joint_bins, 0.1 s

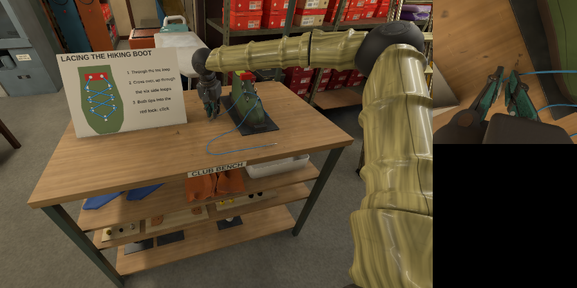R joints 120 42 57 94 -84 -78 94, 838 -288 33, 18 -19 -96, -73 -69 1, 15. Torso joints 412. Camera 130 -31 471, 72 -28 -63, -36 -93 0

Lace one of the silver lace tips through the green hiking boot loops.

128 128 128 128 128 129 128 34 128
